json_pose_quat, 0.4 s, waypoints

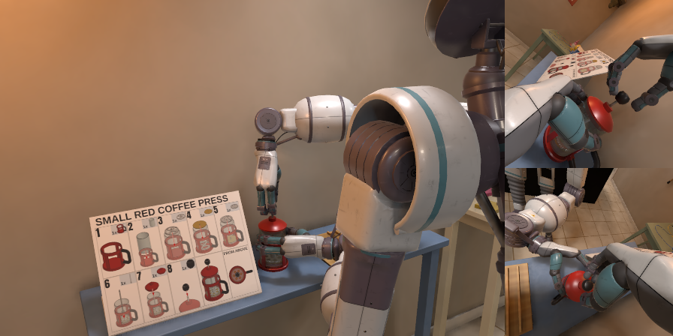R 634 240 209, 29 -17 -94, -79 51 -34, 33, tips 22 31 153, 34 84 154, 9 85 154. L 623 236 107, 93 35 -13, 35 -94 1, 81, tips 22 -8 153, 30 -107 155, 6 -112 154. Base. Camera -525 583 699, 93 -23 -29, -25 -97 -3
{"right": {"position": [0.634, 0.240, 0.209], "rotation": [0.090, -0.474, 0.864, -0.146], "gripper": 0.033, "thumb": [0.022, 0.031, 0.153], "index": [0.034, 0.084, 0.154], "middle": [0.009, 0.085, 0.154]}, "left": {"position": [0.623, 0.236, 0.107], "rotation": [0.114, -0.739, -0.136, -0.650], "gripper": 0.081, "thumb": [0.022, -0.008, 0.153], "index": [0.030, -0.107, 0.155], "middle": [0.006, -0.112, 0.154]}, "base": [0.000, 0.000, 0.000]}

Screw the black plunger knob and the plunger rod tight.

{"right": {"position": [0.634, 0.239, 0.209], "rotation": [0.145, -0.809, 0.561, -0.096], "gripper": 0.028, "thumb": [0.022, 0.036, 0.152], "index": [0.034, 0.083, 0.154], "middle": [0.009, 0.084, 0.154]}, "left": {"gripper": 0.066, "thumb": [0.024, -0.028, 0.152], "index": [0.030, -0.093, 0.154], "middle": [0.005, -0.107, 0.154]}}
